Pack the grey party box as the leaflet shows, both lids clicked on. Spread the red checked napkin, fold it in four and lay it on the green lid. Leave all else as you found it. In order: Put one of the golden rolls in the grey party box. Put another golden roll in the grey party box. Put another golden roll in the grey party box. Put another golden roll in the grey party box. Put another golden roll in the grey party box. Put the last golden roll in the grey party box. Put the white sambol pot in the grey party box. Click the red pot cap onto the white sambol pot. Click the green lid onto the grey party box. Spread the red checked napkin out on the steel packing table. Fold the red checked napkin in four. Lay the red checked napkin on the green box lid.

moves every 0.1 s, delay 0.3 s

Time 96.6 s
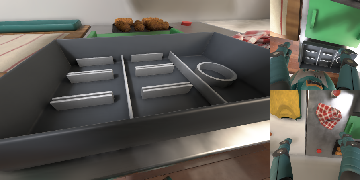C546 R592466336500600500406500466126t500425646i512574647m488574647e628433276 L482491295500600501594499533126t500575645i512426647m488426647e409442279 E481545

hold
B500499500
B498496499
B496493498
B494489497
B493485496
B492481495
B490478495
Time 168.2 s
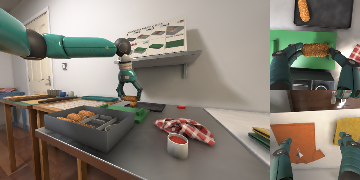C503 R640481244500600500408500539126t500425646i512574647m488574647e625449175 L491517364512593534591504459070t500546646i512460647m488458647e412468324 E524504

L463500461490500504500
L465501461491500504500
L471502464493500503500
L481502472
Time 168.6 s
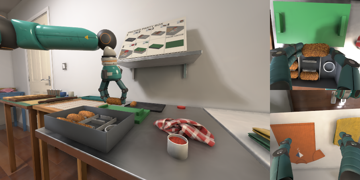C503 R640481244500600500408500539126t500425646i512574647m488574647e625449175 L474517347505598521591504458069t500546646i512461646m488459647e398463316 E524504

L489503481
L496502491499500500500
hold
L501499501499500500500
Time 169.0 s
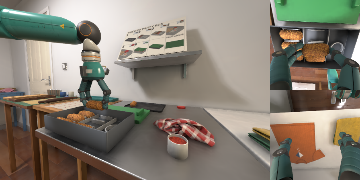C503 R640481244500600500408500539126t500425646i512574647m488574647e625449175 L461518332501599512591504458068t500546646i512462646m488459647e388458306 E524504

L500499501t500493500i500503500m500505500
L500500500
L500503500
L500511500
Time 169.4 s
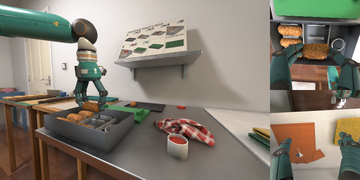C503 R640481244500600499408500539126t500425646i512574647m488574647e625449175 L460519330501599511591503458068t500545646i512462646m488459647e387457305 E524504

L499518500
L500520500
L500519500
L500516500
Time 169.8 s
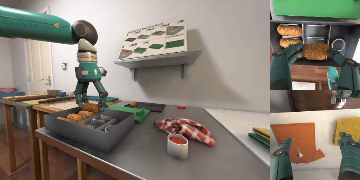C503 R640481244500600499408500539126t500425646i512574647m488574647e625449175 L460521330501599511591503458067t500544646i512461646m488459647e387458305 E524504

L500511500
L500505500
hold
hold
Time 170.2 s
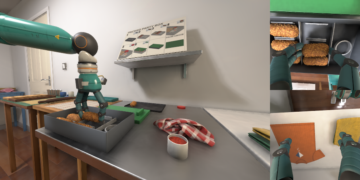C503 R640481244500600499408500539126t500425646i512574647m488574647e625449175 L460529330501599511591503458067t500544646i512462646m488459647e387460306 E524504

Lt500496500
L501500500t500498500i500501500m500502500
L502500500t500501500i500499500m500499500
L502499499t500502500i500498500m500498500
Lt500503500i500496500m500497500
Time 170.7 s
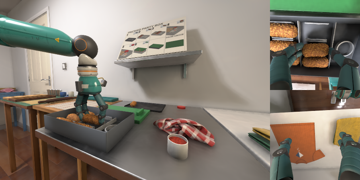C503 R640481244500600499408500539126t500425646i512574647m488574647e625449175 L460530330501599511591503458067t500544646i512462646m488459647e387461306 E524504

Lt500504500i500495500m500496500
Lt500510500i500487500m500489500
L500499500t500508500i500488500
L500492500
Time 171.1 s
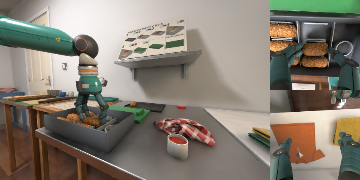C503 R640481244500600499408500539126t500425646i512574647m488574647e625449175 L461530330501599511591503458072t500547646i512459646m488457647e388461307 E524504

L501483501
L504474503501503499500i500498500
L508470507502507498500t500500499
L516479513502513495500m500499500
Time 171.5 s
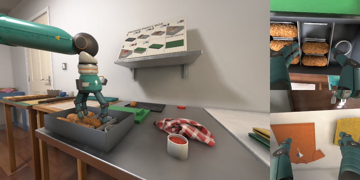C503 R640481244500600499408500539126t500425646i512574647m488574647e625449175 L461528330501599511591503458090t500555646i512447647m488447647e388460307 E524504

L524491519503519493500e507501507
L530497525505524491500
L533499528506526490500
L535501529506527490500
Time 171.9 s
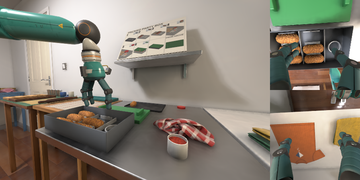C503 R640481244500600499408500539126t500425646i512574647m488574647e625449175 L466518334508599513584500445091t500555645i512446647m488447647e388458307 E524504

L536503530505528490500
L537505531506528489500
L538507531506528489500
L539509531506527490500
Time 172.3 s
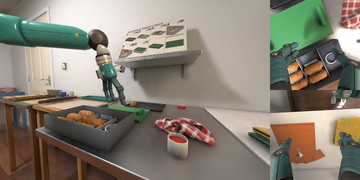C503 R640481244500600500408500539126t500425646i512574647m488574647e625449176 L481517346527595514556496417092t500555645i512446647m488446647e394462312 E524504

L540511531506526490500e532521519
L537511529505524491500
L532510526505521492500
L525508519504516493500
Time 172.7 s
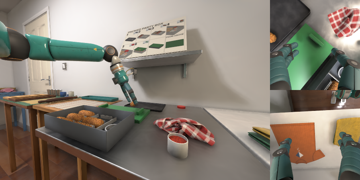C503 R640481244500600499408500539126t500425646i512574647m488574647e625449176 L498520359545589506518497402092t500555645i512446647m488446647e404471320 E524504

L516506512503511496500
L508502506502505498500
hold
hold
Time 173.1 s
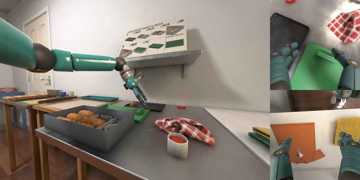C503 R640481244500600499408500539126t500425646i512574647m488574647e625449175 L511524369555583496490502400092t500555645i512446647m488446647e417479326 E524504

hold
hold
R499501501501499501500
R497501503502498502500
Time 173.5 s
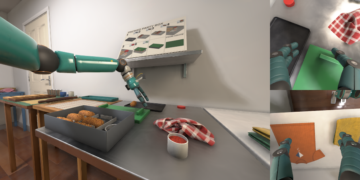C503 R640481244500600499408500539126t500425646i512574647m488574647e625449175 L512524370556583496488504401092t500555645i512446647m488446647e420480327 E524504

R494502506504496503500
R491503508506494504500
R488503510507493505500
R485503513509492507500
R482502515512490508500
